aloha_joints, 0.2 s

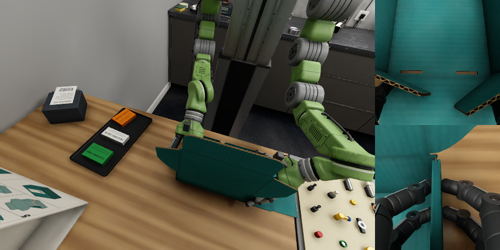R joints -12 -39 73 63 4 -53 119, 595 -121 921, 79 4 -61, 2 -100 -3, 3, tips 18 -9 146, 18 10 144, -18 11 144, -18 -9 142. L joints 9 10 34 60 91 -134 52, 553 109 908, 1 -65 -76, -100 -1 -1, 126, tips 19 90 136, 18 -90 138, -18 -63 148, -18 68 147. Torso joints 740. Base. Camera 879 -53 1427, -67 -15 -73, -30 95 9
[0.155, 0.171, 0.590, 1.046, 1.589, -2.330, 0.901, 1.00, 0.019, 0.090, 0.136, 0.018, -0.090, 0.138, -0.018, -0.063, 0.148, -0.018, 0.068, 0.147, -0.208, -0.689, 1.279, 1.094, 0.063, -0.919, 2.078, 0.02, 0.018, -0.009, 0.146, 0.018, 0.010, 0.144, -0.018, 0.011, 0.144, -0.018, -0.009, 0.142, 0.740, 0.000, 0.000, 0.000]

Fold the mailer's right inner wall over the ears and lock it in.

[0.151, 0.184, 0.570, 1.029, 1.573, -2.319, 0.893, 1.00, 0.019, 0.089, 0.137, 0.018, -0.085, 0.141, -0.018, -0.064, 0.148, -0.018, 0.062, 0.148, -0.205, -0.671, 1.239, 1.080, 0.031, -0.857, 2.077, 0.00, 0.018, 0.006, 0.139, 0.018, -0.006, 0.137, -0.018, -0.001, 0.139, -0.018, -0.004, 0.140, 0.739, 0.000, 0.000, 0.000]
